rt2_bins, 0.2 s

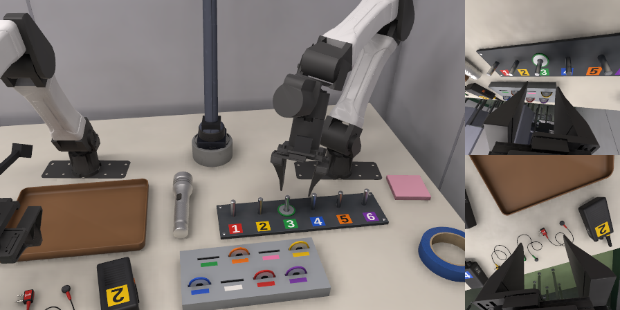R 399 -294 117, -4 4 -100, 0 100 4, 75. L 216 180 76, 43 -16 -89, 25 97 -6, 52. Camera 878 66 627, -81 -2 -58, -2 100 -1

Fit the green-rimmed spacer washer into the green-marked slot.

0 128 128 128 128 128 128 0 122 125 126 130 124 126 77
